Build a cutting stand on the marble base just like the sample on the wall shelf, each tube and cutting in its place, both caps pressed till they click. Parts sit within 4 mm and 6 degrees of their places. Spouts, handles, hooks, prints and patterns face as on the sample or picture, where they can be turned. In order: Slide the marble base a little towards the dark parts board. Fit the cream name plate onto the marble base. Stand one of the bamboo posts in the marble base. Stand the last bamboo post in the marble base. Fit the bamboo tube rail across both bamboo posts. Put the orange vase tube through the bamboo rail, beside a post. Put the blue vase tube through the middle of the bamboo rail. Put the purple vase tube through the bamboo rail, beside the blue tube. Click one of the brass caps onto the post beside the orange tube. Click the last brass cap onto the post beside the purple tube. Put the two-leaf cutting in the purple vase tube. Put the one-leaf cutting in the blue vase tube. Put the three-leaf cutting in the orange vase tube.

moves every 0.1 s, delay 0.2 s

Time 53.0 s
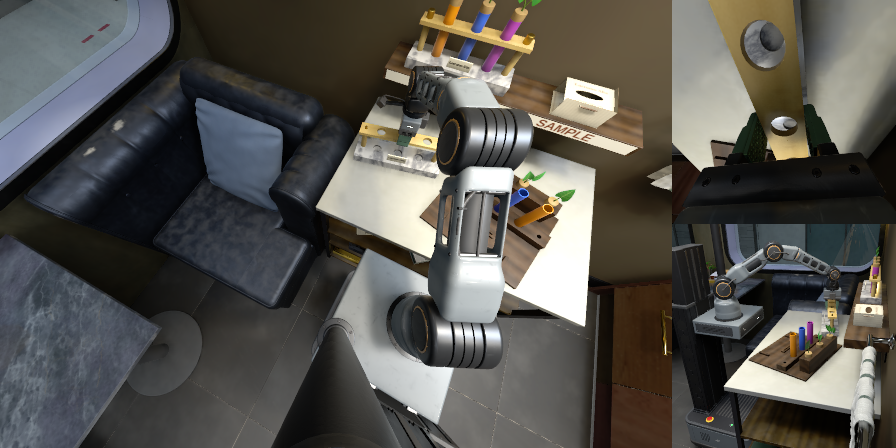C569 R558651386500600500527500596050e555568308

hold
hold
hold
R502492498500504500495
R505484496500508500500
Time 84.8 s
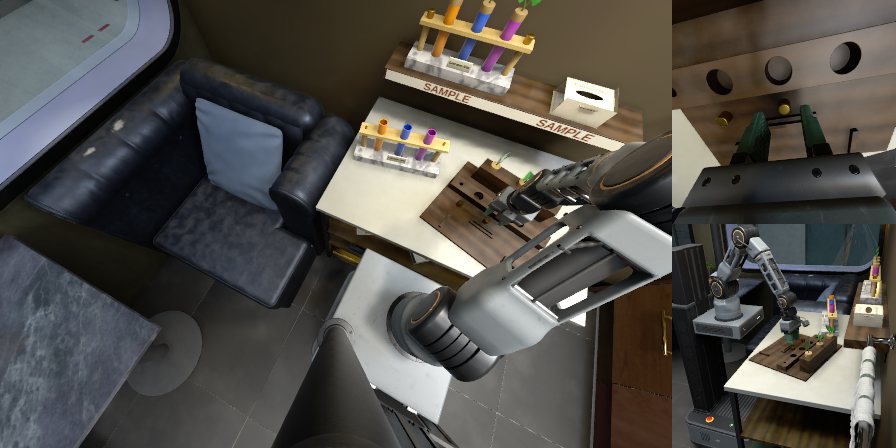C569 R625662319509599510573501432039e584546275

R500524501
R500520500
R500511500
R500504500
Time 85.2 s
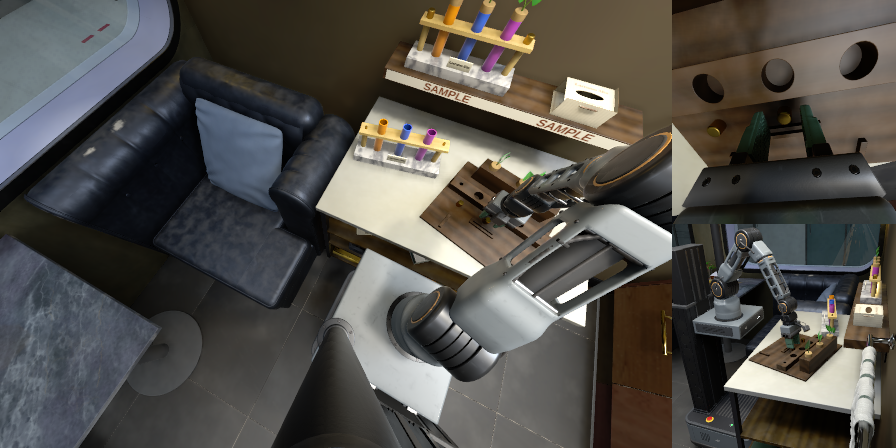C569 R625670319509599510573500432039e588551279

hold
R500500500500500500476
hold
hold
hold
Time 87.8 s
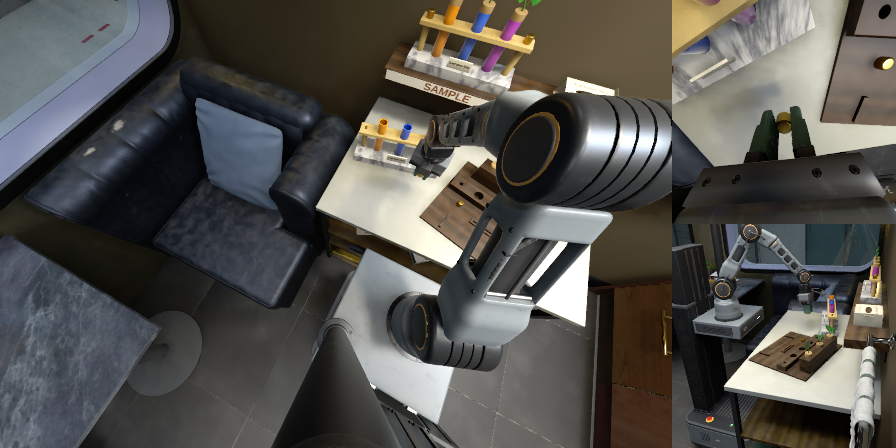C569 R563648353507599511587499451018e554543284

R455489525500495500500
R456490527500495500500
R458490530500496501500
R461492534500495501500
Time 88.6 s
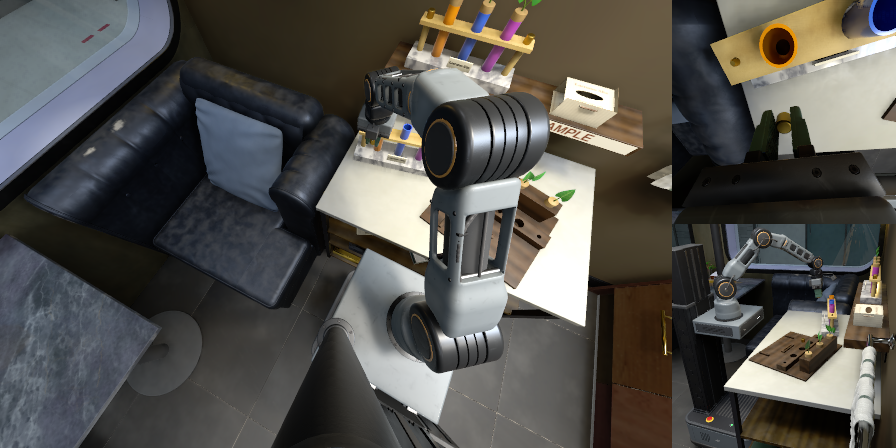C569 R527640379505599512594499465018e540558299

R505506530500496500500
R506503516501498500500
R503501505
hold
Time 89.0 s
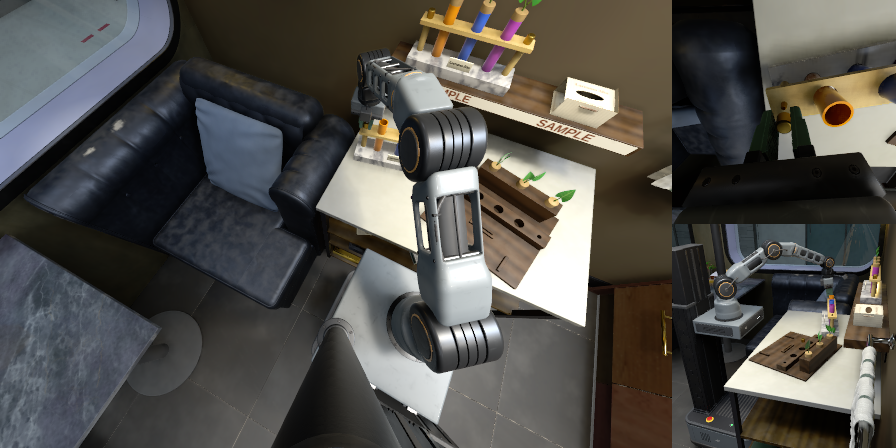C569 R526643394503599512596500473018e540570308

hold
R501503500500500500492
R501506500
R501507500
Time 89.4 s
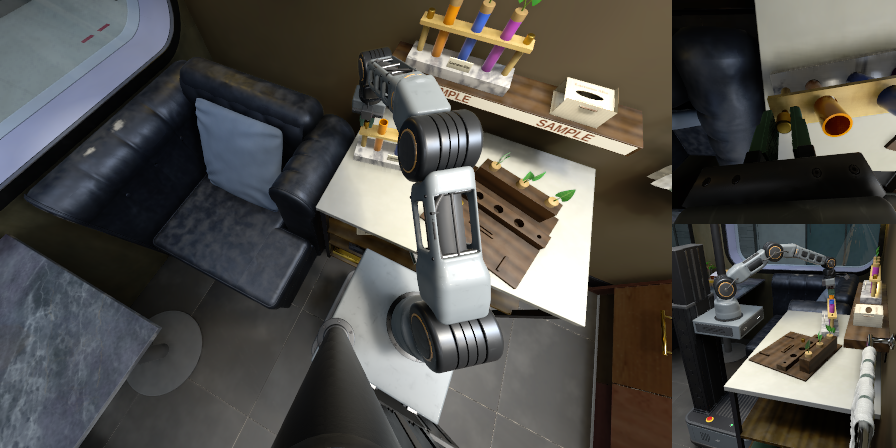C569 R526643395503599513596500473018e540570308

R500506500
R500504500
hold
hold
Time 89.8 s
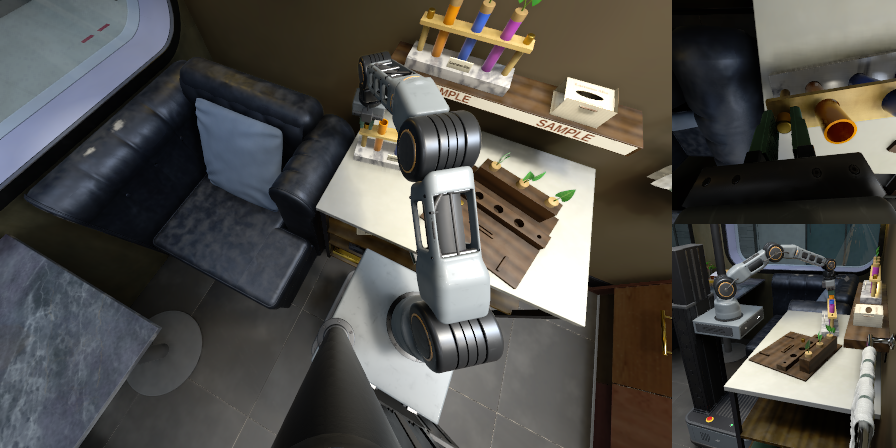C569 R527646395503599513596500473018e540571309

hold
R500504500
R500509500
R501513500
R501516500
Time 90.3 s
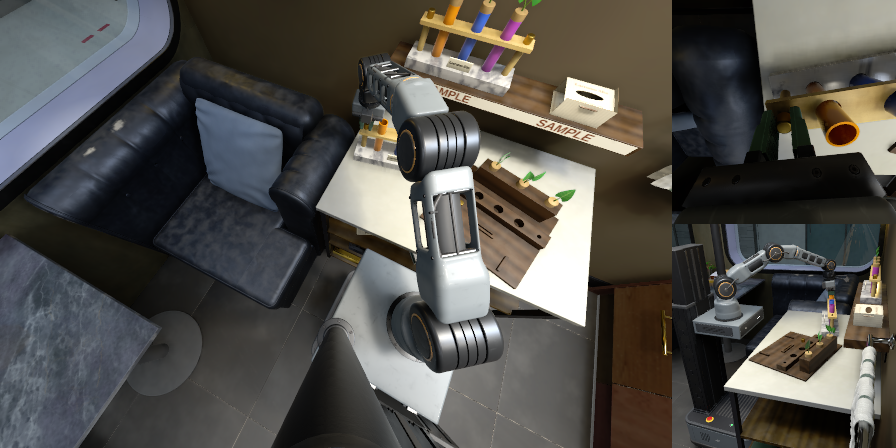C568 R526646395503599513596500473018e540571309

R501517499
hold
hold
R500508499
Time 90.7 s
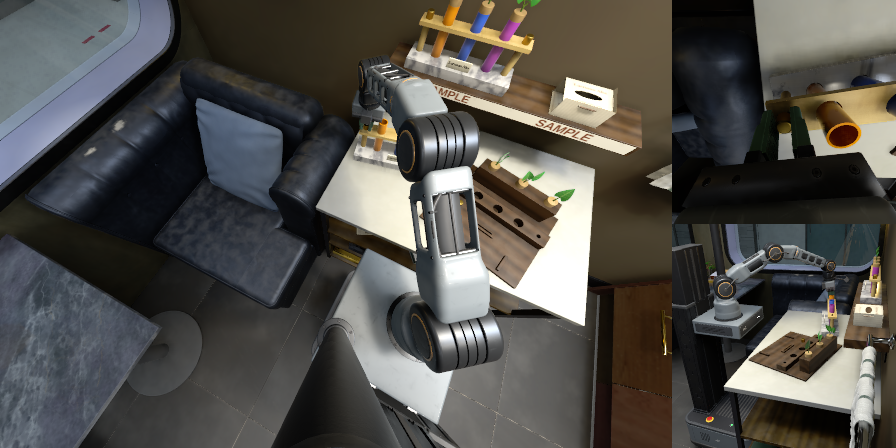C568 R526647396503599514596501473018e540571310

R500499499
R500497499
hold
hold
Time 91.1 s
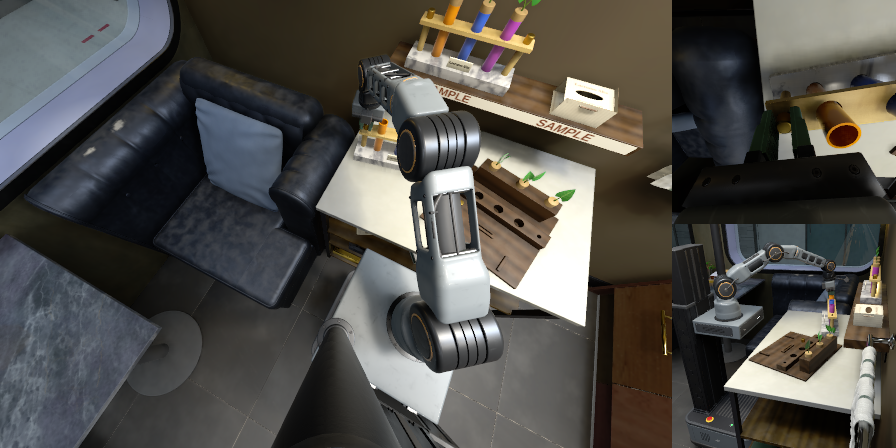C569 R527646395503599513596501473018e540571308

hold
R500499500
R500500500500500500511
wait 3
R500501499
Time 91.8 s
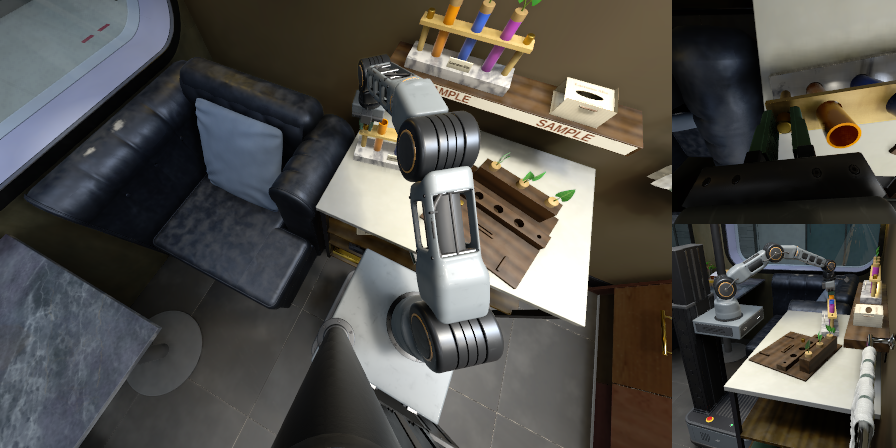C569 R526646395503599513596501473025e540571309

hold
hold
hold
R498492492499501500509
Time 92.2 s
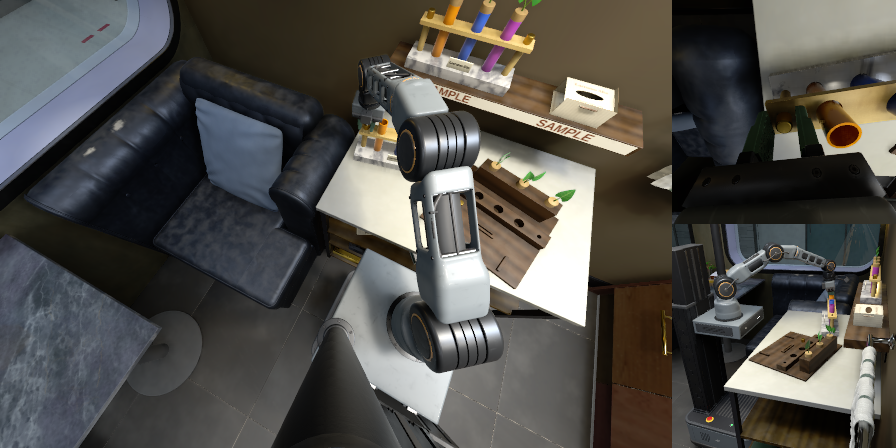C569 R526647395503599513596501473029e540571309

R496485481499503500500
R498485466499506500500
R505491456498508500500
R517497455497508501500
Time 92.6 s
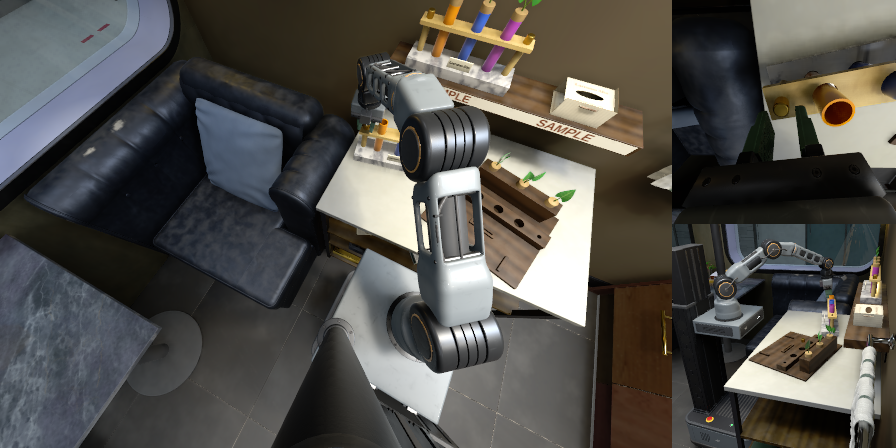C569 R526642387504599512595500468029e540563303

R529502458497507501500
R538505464498507501500
R542507470498506501500
R544509474498506501500
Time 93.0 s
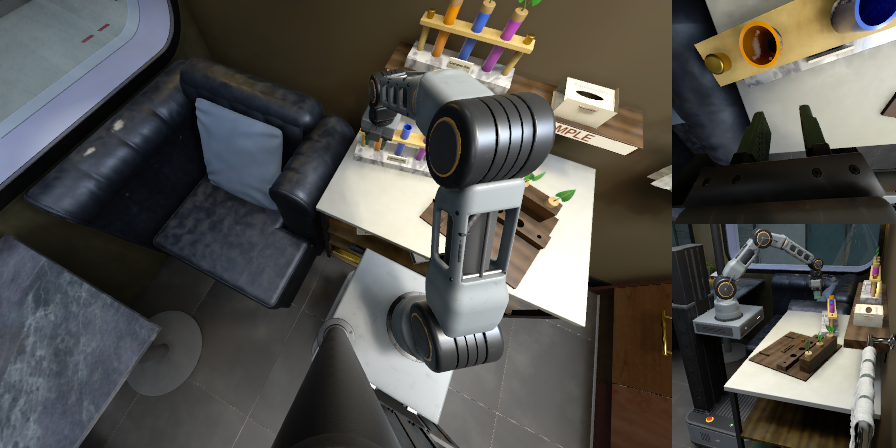C569 R536642369504600509591500458038e545550292

R545509476498506500500
R547509477498505500500
R546509478498505501500
R546510478498506501500
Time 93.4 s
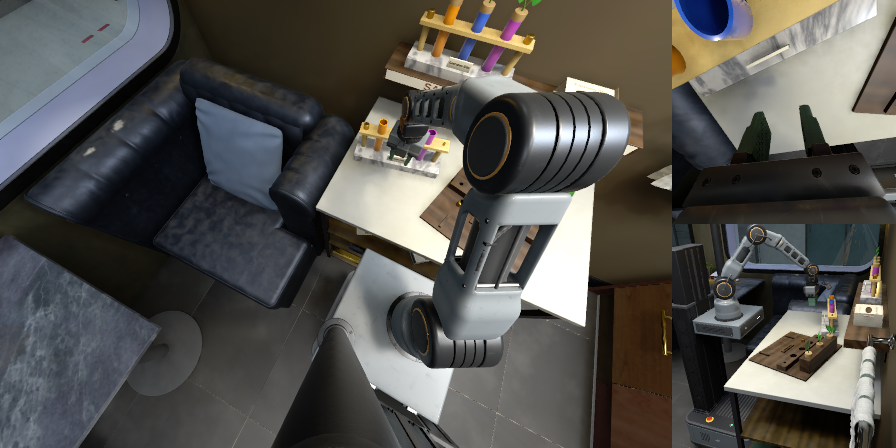C569 R556646359503600506587500451038e553546287

R546510479499506500500
R546510478499505500500
R546510478498505500500
R546510478498505500500
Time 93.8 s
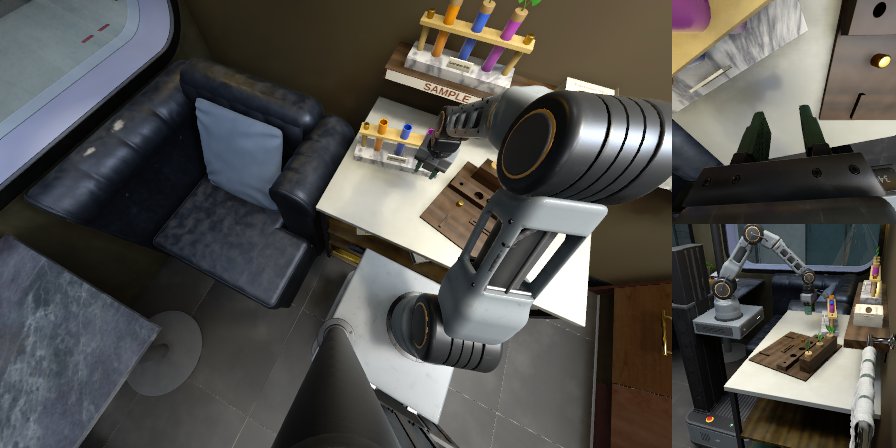C569 R576650349502600504583501444038e562544285

R546512478499504500500
R545514479499505501500
R542516480499506501500
R533517485499506501500
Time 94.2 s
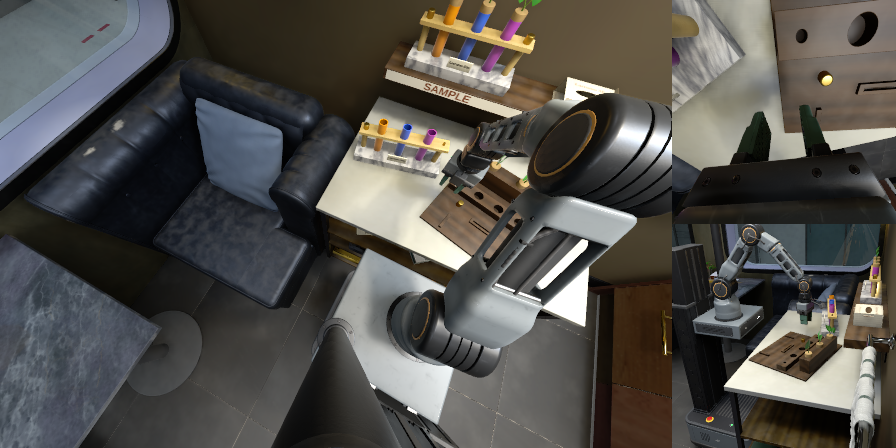C569 R596655340501600502578500438038e571546284

R522517489498506501500
R511511495499504500500
hold
hold
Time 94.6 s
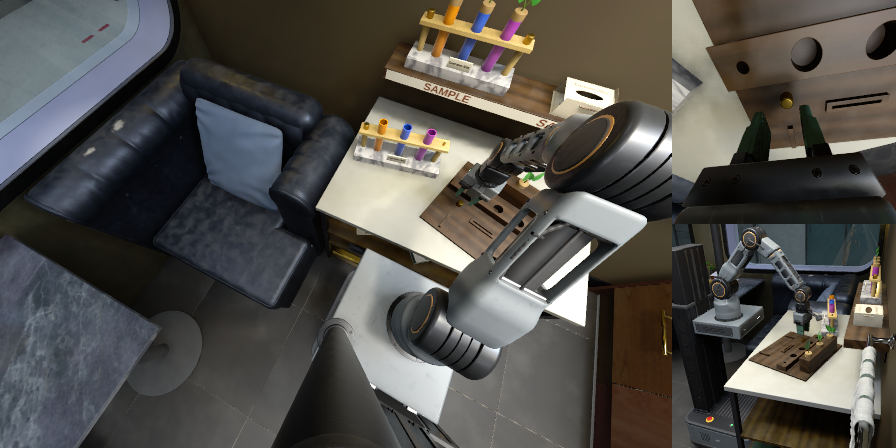C569 R606662335499600500573501432038e578549285

hold
R500511500
R500521500499500500500
R500524500
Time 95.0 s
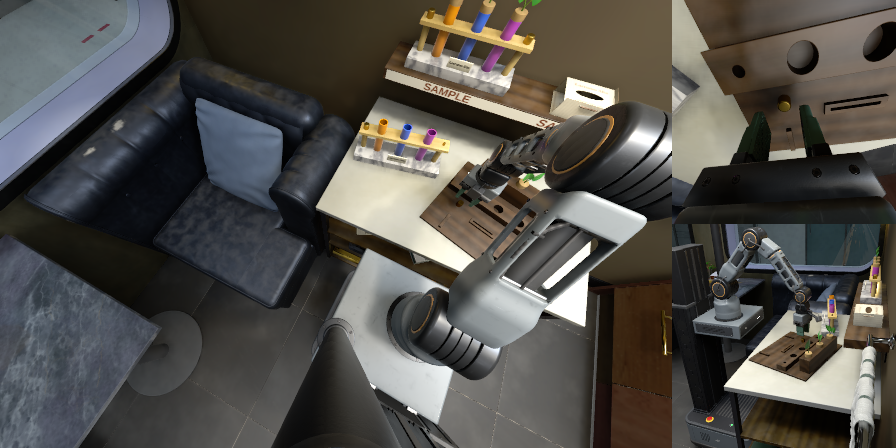C568 R606664335500600500573500432038e578550286

R500520500
R500512499
R500504500
hold
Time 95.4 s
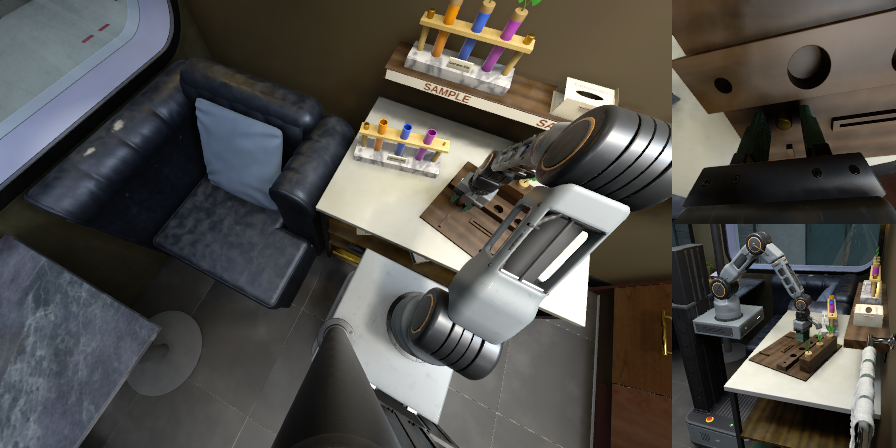C569 R606672335500600499573500432038e580555290

R500499500500500500477
hold
R500500500
hold
hold
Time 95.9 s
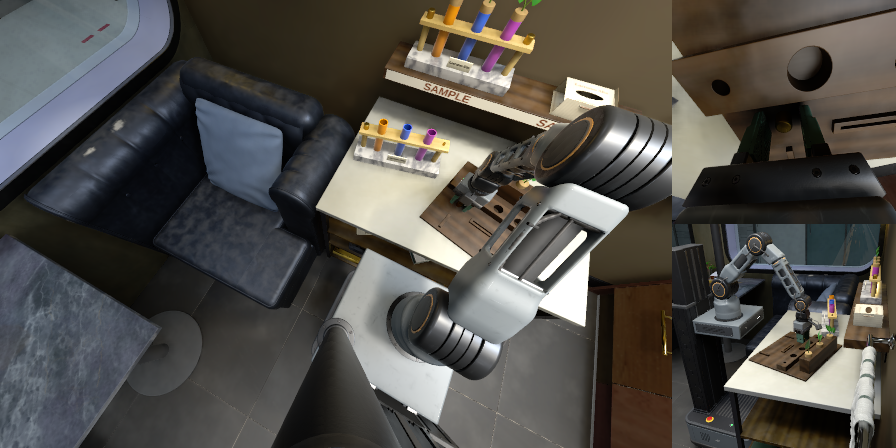C569 R606672335500600499573500431028e580555290

hold
hold
hold
R499485503500497500505
R497471507500493500500
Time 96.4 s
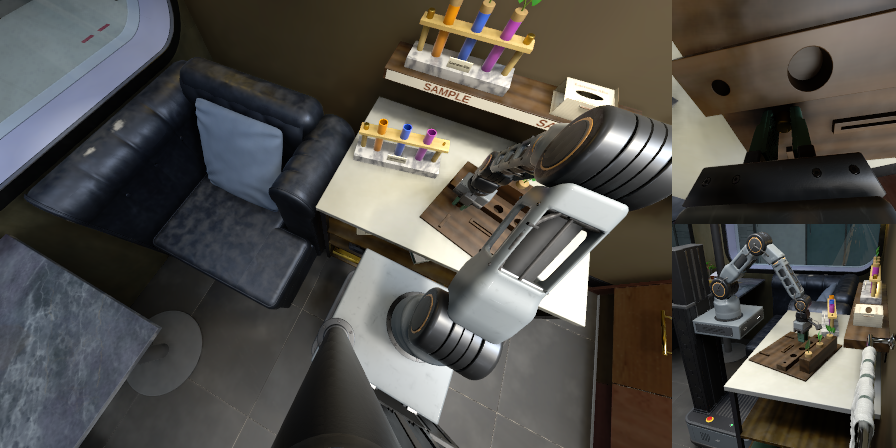C569 R606672335500600499573500431019e580555290

R493463518500489500500
R489464529500488500500
R486466537500488500500
R484470540500490500500
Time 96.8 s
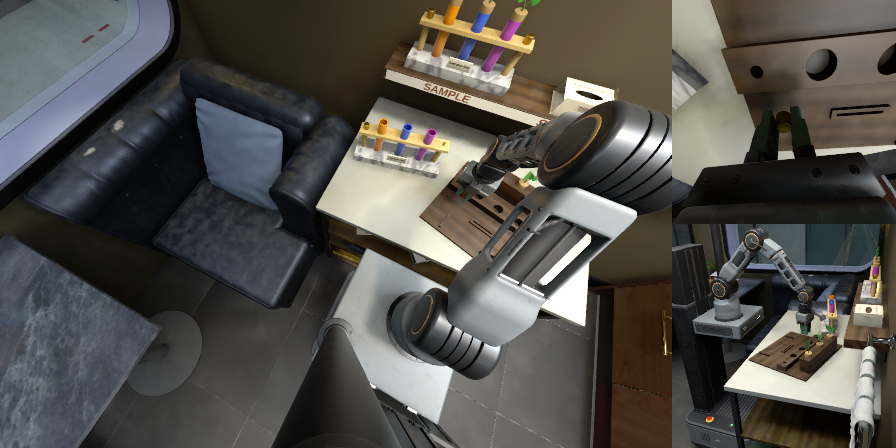C569 R603658342500600499582500442018e575550287

R483474542500491501500
R483478544500492501500
R482480545500492500500
R482483545501490500500
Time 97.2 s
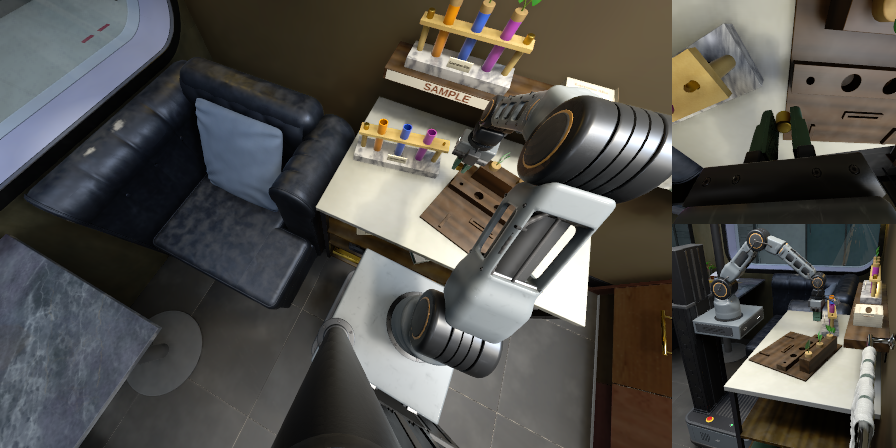C569 R596646360499600499589500455018e571553292

R485492536501488500500
R490501526500487500500
R495504514500492500500
hold
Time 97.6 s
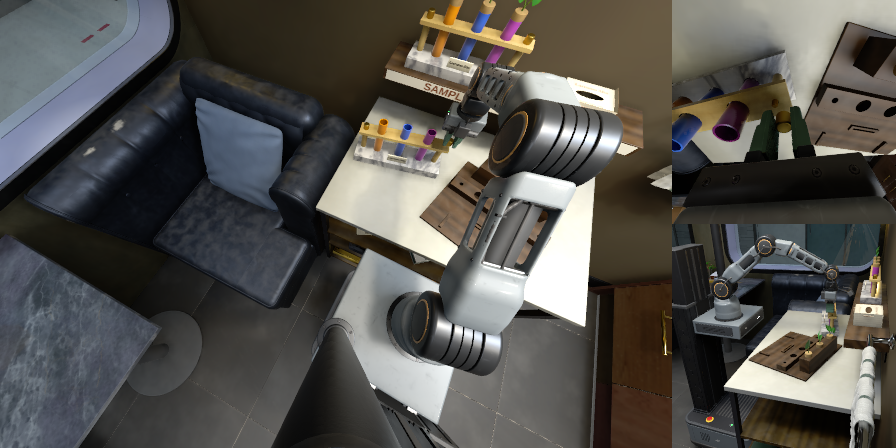C569 R590642376500600499595500470018e569560300

hold
hold
R500503500500500500492
R500506499
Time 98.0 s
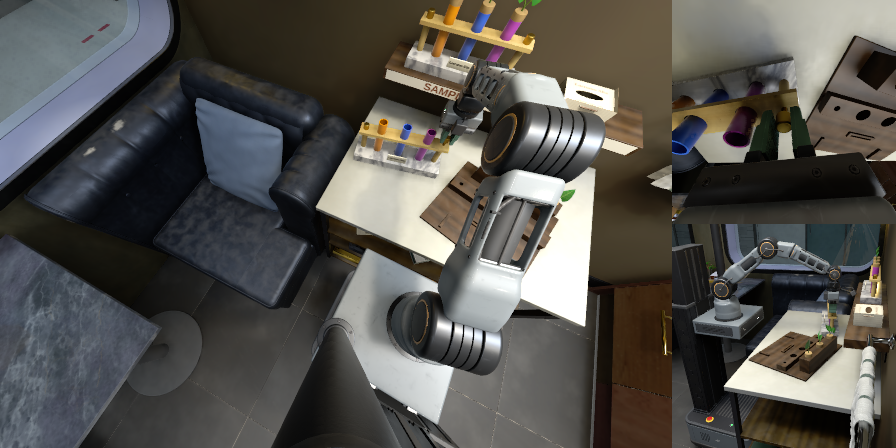C569 R589643377500600499596500472018e569561301

R500507499
R501506500
R501504500
hold
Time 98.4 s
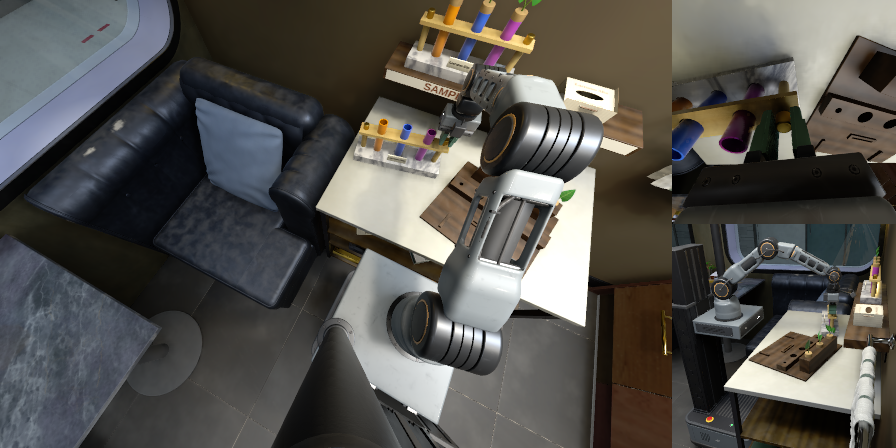C569 R589645377500600499596500473018e569562302

hold
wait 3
R500505500
R500510499
R499513499
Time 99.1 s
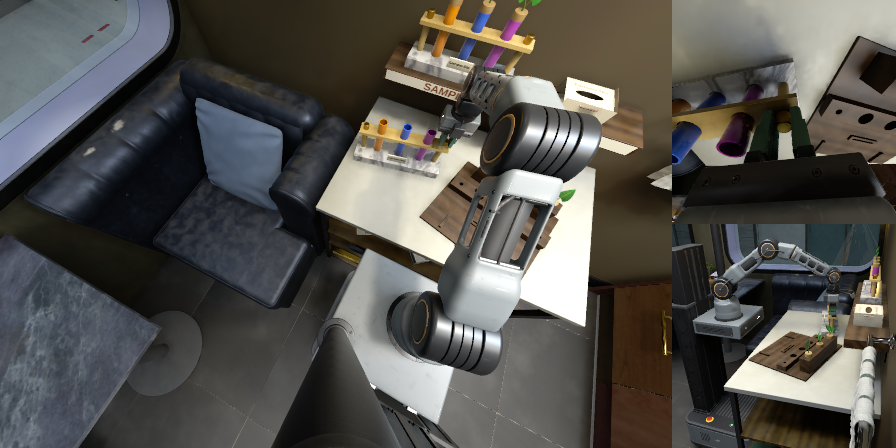C569 R589646377500600499596500473018e569563302

R499516499
R500517499
hold
hold
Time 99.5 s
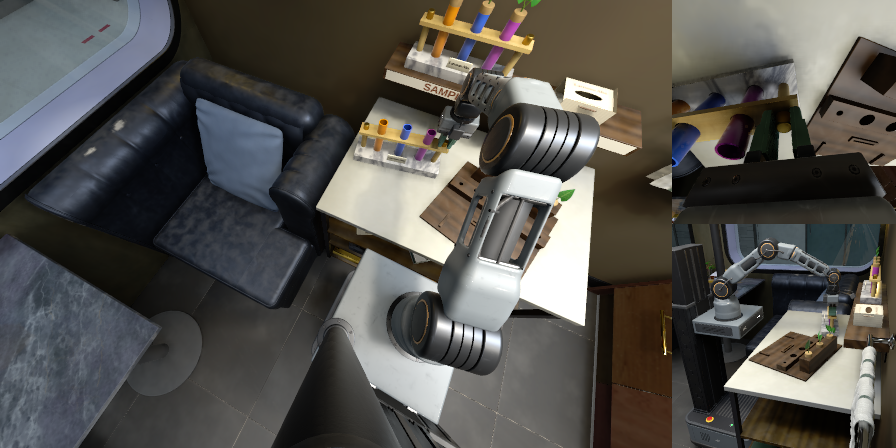C568 R589647378500600500596500473018e569563303

R500507499
R500499500
R500497500
hold
hold
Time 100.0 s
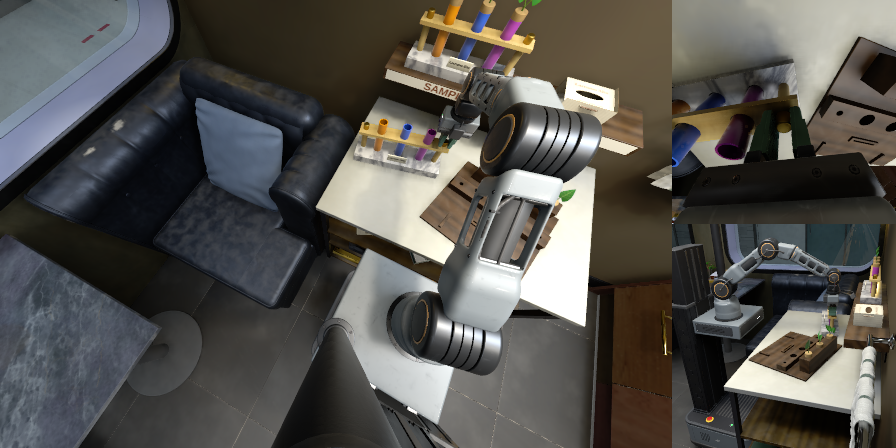C569 R589646377500600499596500473018e569562302

hold
R500501500
R500502500500500500511
R500502500
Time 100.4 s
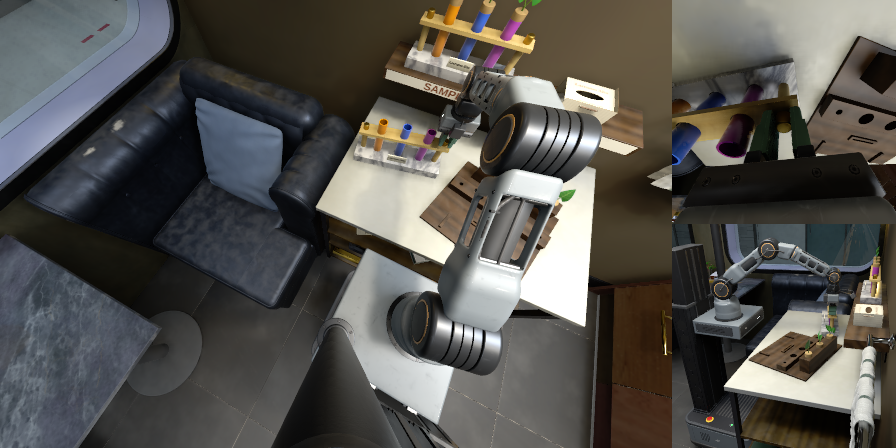C569 R589646377500600499596500473018e569562302

hold
hold
hold
hold
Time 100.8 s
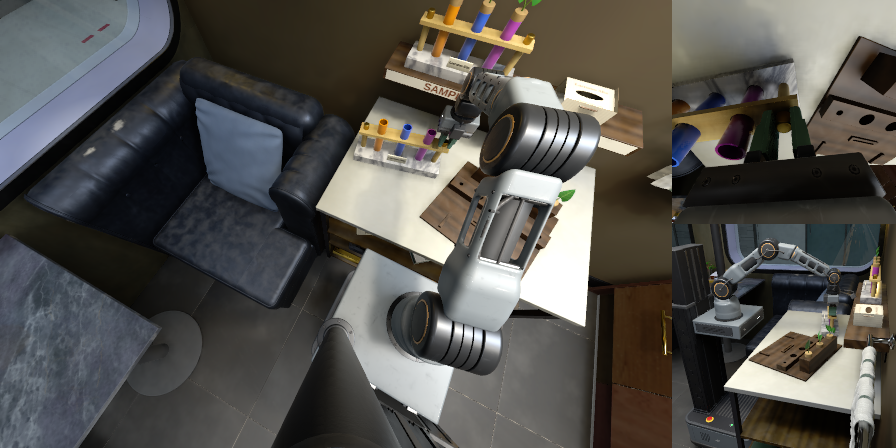C569 R589647377500600499596500473026e569563302

hold
hold
R502490499500503500521
R506481497500508500500
R519477491500513500500
